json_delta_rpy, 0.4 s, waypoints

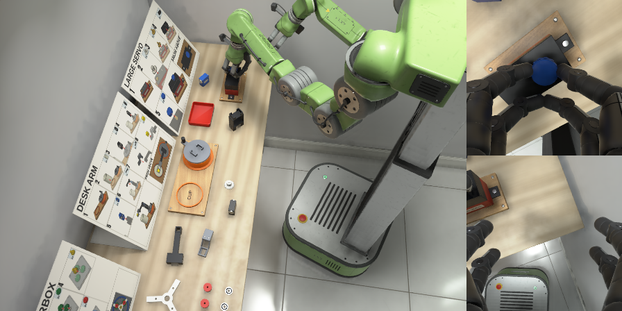R 506 -184 152, 47 2 -88, 6 -100 1, 108, tips 18 -62 146, 18 62 147, -18 62 147, -18 -62 147. L 580 -25 86, 8 -2 -100, -25 -97 0, 22, tips 18 19 146, 18 -19 145, -18 -5 141, -18 5 141. Base. Camera 14 884 1276, 28 -42 -86, -86 -51 -3

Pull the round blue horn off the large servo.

{"right": {"position": {"x": 0.2, "y": -0.1, "z": 0.7}, "rotation": {"roll": 0.0, "pitch": -0.1, "yaw": -0.5}, "thumb": {"thumb_x": 0.0, "thumb_y": 0.2, "thumb_z": -0.2}, "index": {"index_x": 0.0, "index_y": 0.8, "index_z": -0.2}, "middle": {"middle_x": 0.0, "middle_y": 0.7, "middle_z": -0.2}, "ring": {"ring_x": 0.0, "ring_y": -0.8, "ring_z": -0.2}}, "left": {"position": {"x": 0.0, "y": 0.5, "z": 2.9}, "grip": 0.06, "thumb": {"thumb_x": 0.0, "thumb_y": -24.5, "thumb_z": -11.0}, "index": {"index_x": 0.0, "index_y": 33.1, "index_z": -16.2}, "middle": {"middle_x": 0.0, "middle_y": 16.7, "middle_z": -9.9}, "ring": {"ring_x": 0.0, "ring_y": -18.0, "ring_z": -9.4}}, "base": {"forward": 0.1, "left": -0.1, "turn_left": -0.1}}
